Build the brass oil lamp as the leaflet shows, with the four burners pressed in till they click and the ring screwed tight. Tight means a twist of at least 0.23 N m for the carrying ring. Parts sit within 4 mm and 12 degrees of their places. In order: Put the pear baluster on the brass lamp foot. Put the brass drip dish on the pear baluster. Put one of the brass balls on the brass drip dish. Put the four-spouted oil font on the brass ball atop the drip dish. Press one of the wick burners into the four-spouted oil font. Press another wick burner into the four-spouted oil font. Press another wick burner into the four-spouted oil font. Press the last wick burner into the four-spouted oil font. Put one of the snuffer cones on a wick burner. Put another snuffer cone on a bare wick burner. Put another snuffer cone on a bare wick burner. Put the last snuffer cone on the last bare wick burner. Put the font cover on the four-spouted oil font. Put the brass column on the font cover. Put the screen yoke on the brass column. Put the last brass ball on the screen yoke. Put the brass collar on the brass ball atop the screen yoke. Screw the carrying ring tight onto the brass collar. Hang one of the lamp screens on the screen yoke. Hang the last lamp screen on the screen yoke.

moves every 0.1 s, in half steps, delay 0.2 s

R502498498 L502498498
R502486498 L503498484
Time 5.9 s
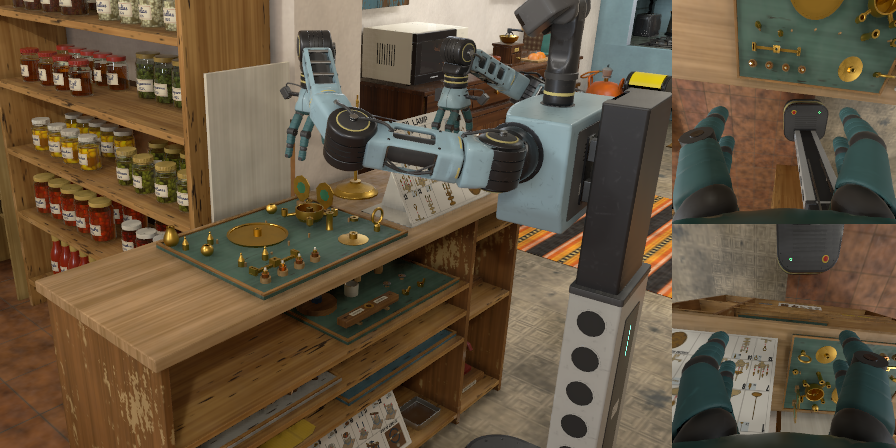C522 R574616690500600500440500420112t519434631i519566631m481566631r481434631e633594725 L487607632500600500560500580112t519566631i519434631m481434631r481566631e505584565

R502468498e498472500 L505498460e501492462
R502444498e498448498 L509500425e505490425
R502424498e502428496 L514500393e511494397
R502422496e501430492 L523500370e517504378
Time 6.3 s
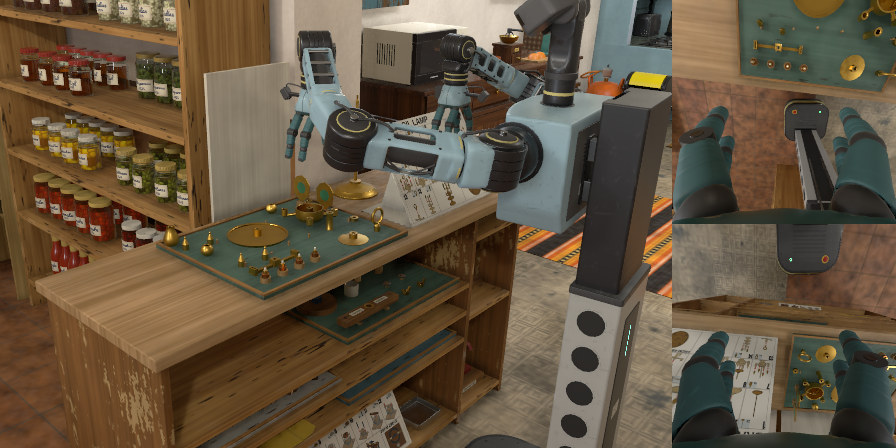C522 R574612690500600500440500420112t519434631i519566631m481566631r481434631e633591725 L487607628500600500560500580112t519566631i519434631m481434631r481566631e505583560

R502436498e501440492 L532502359
R502458498 L542506359
L550512362
L560518367
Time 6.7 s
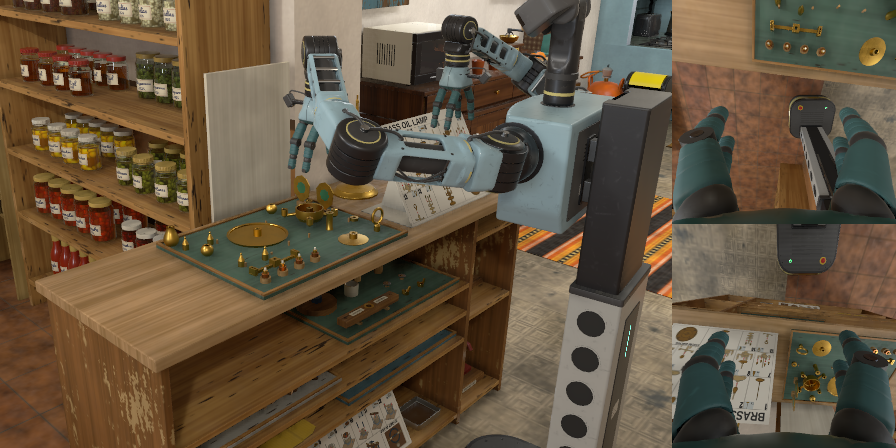C522 R574602690500600500440500420112t519434631i519566631m481566631r481434631e633581724 L491607607499600501560500580112t519566631i519434631m481434631r481566631e509584539

L569524371
L567534377
L560544383
L542558387
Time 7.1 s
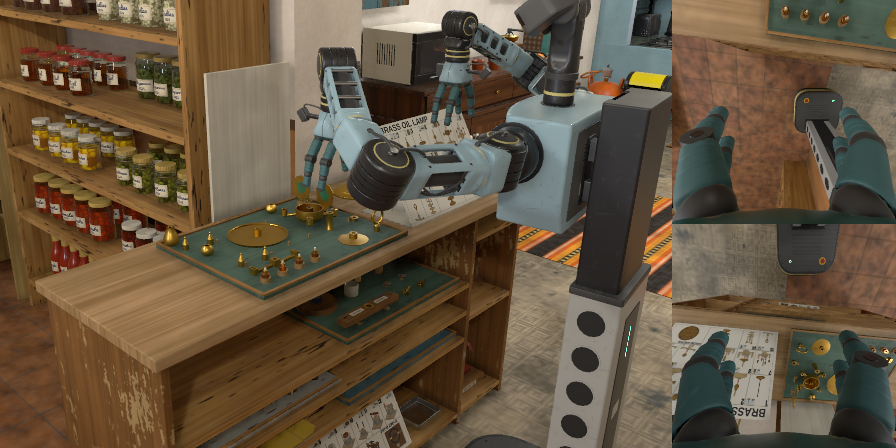C522 R574601690500600500440500420112t519434631i519566631m481566631r481434631e633580724 L500611586499600501560500580112t519566631i519434631m481434631r481566631e520588519

L520568386
L508570385e615520423
L504562389e612518438
L505546405e595512455
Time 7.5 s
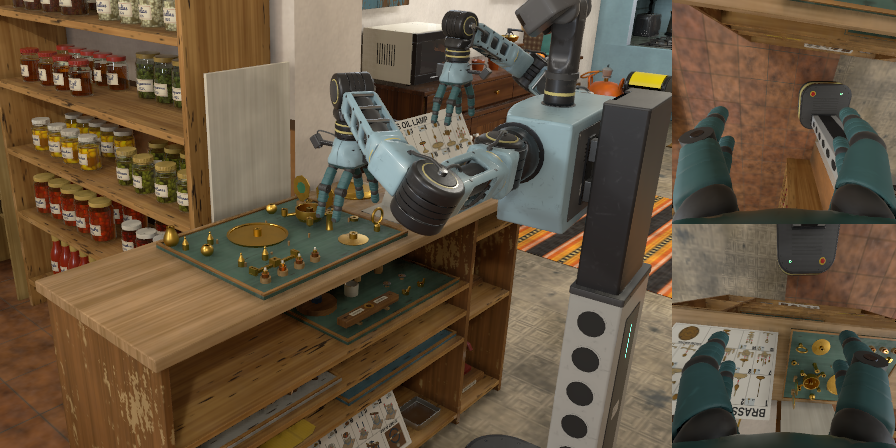C522 R574601690500600500440500420112t519434631i519566631m481566631r481434631e633580724 L505621568500600500560500580112t519566631i519434631m481434631r481566631e538592504

L507528427e576500470
L506512451e551490482
Le523494492
L503500490
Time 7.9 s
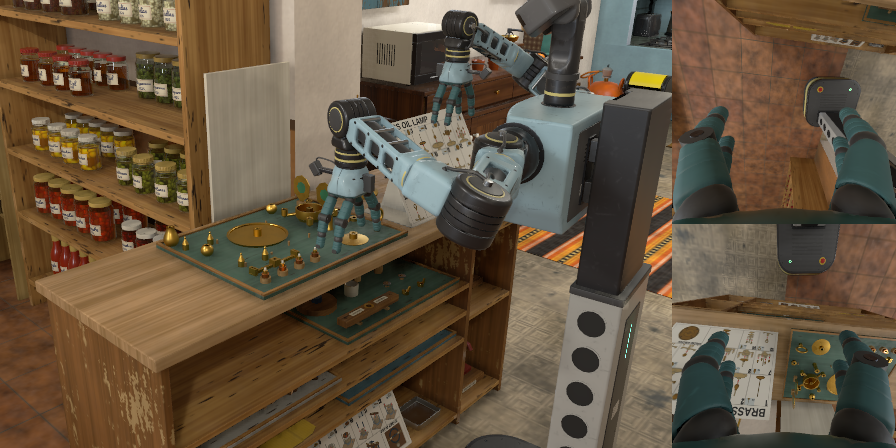C522 R574600689500600500440500420112t519434631i519566631m481566631r481434631e633580724 L505627555500600501560499580112t519566631i519434631m481434631r481566631e550593498

hold
hold
hold
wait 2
R506498500 L504498500
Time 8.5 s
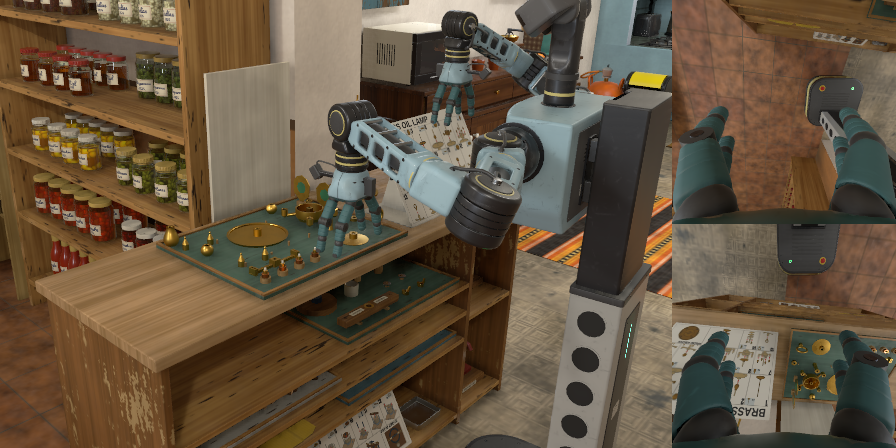C522 R574601690500600500440500420112t519434631i519566631m481566631r481434631e633580723 L505627553500600500560500580112t519566631i519434631m481434631r481566631e553592497

hold
hold
L504498500
hold
R502500502
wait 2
R502502496498498502500
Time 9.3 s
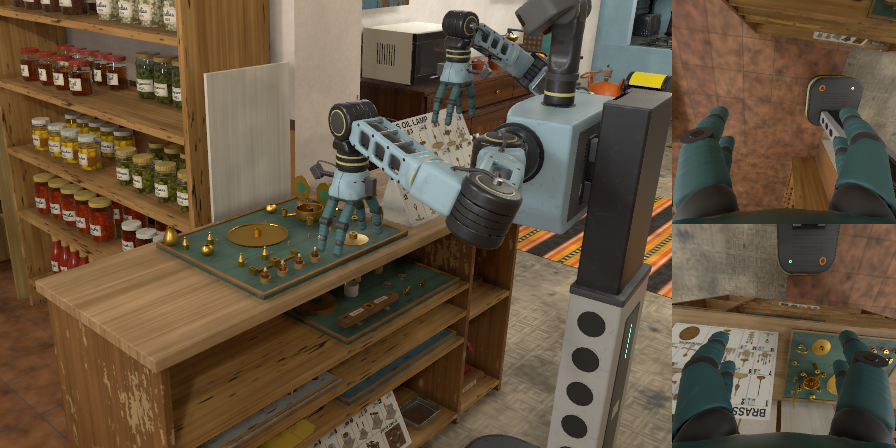C522 R574600690500600500440500420112t519434631i519566631m481566631r481434631e633580724 L506627553500600500560500580112t519566631i519434631m481434631r481566631e553592497

R501504490492492503500
R496508478486484507500e508502501
R494510466477474510500e514504503
R488512451467466516500e518504503
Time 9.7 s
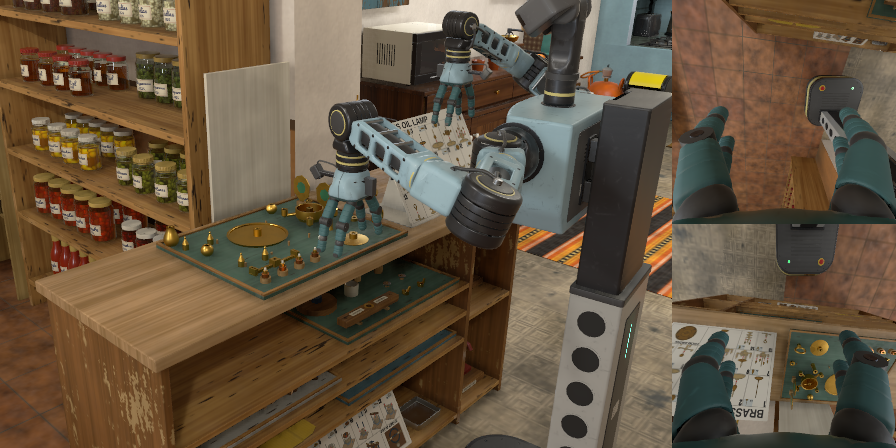C522 R574601688499600497443497418112t519434631i519566631m481566631r481434631e634581724 L506627553500600500560500580112t519566631i519434631m481434631r481566631e553592497

R485510437458458523500e526506504
R480504425450452532500e532510506
R478496413443448540500e536512505
R473482408436448551500e545518507
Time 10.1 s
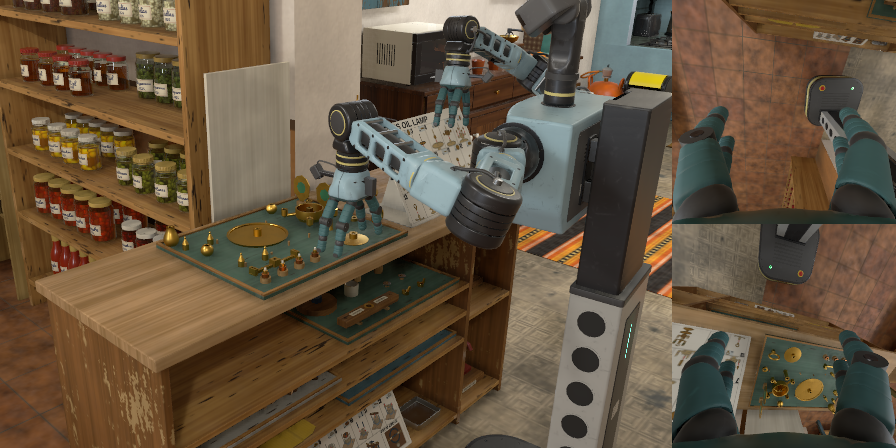C522 R571603679491597476463475411112t519434631i519566631m481566631r481434631e637581724 L506627553500600500560500580112t519566631i519434631m481434631r481566631e553592497

R469466406430452563500e548518504
R462446413427460578500e556522504
R454424425428472589500e560520502
R444406450431490599500e564520499
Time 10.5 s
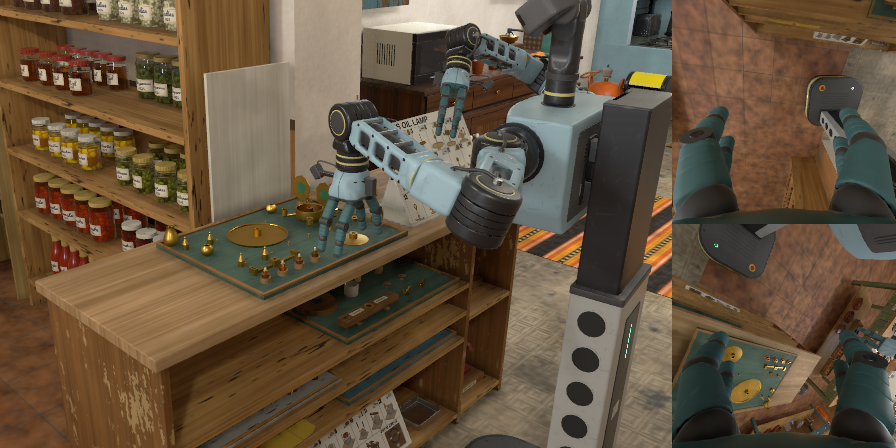C522 R565599663476576440501439421112t519434631i519566631m481566631r481434631e644584725 L506627553500600500560500580112t519566631i519434631m481434631r481566631e553592497

R435392485438512607500e568524497
R428388529446536608500e570524493
R424392580455562604500e574526491
R425406632465588593500e573518485
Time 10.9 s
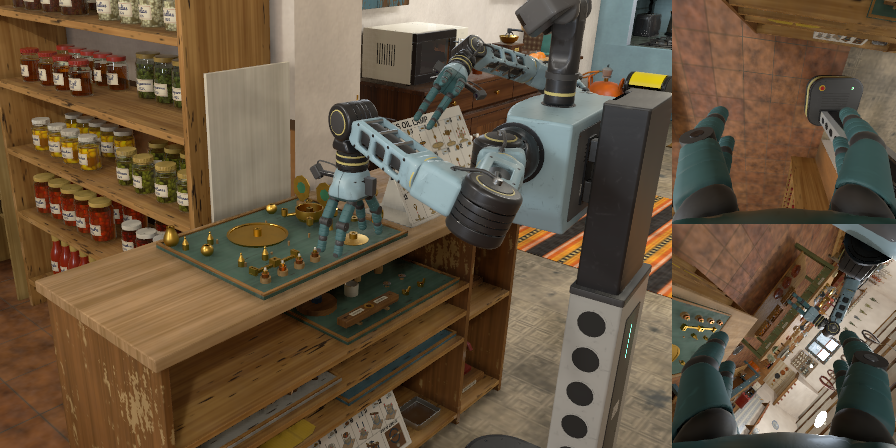C522 R556584656451536421537426443112t519434631i519566631m481566631r481434631e651586725 L506627553500600500560500580112t519566631i519434631m481434631r481566631e553592497

R433428679473610572500e569518483
R445462709477622540500e557512486
R461498709476616504500e539508489
R475526680470596476500e520502495
